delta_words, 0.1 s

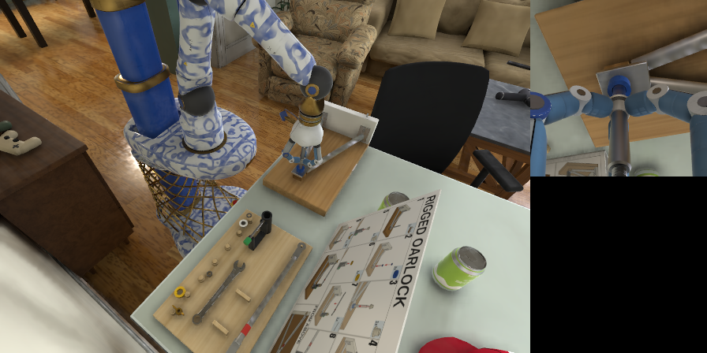R 120 554 570, -1 100 1, 98 1 22, 13, tips 0 -14 132, 14 7 132, -12 7 132. Base. Camera 1407, 1 74 67, 100 -2 0

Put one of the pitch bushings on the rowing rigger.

R down 7 tipaway 0 close 12t500501499i498499499m501499499 B500500500
